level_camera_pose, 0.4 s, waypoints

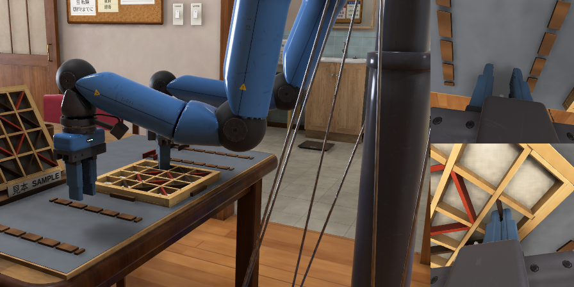R -135 368 1276, 0 100 0, -29 0 96, 4. L -260 318 919, 0 100 0, 47 0 88, 26. Base. Camera 1120, 0 23 97, 100 -1 0
R466592569500600500471500596004 L435580480500600500547500588026 B500500500

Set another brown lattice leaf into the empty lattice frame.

R466592569500600500470500595014 L435579480500600500547500589026
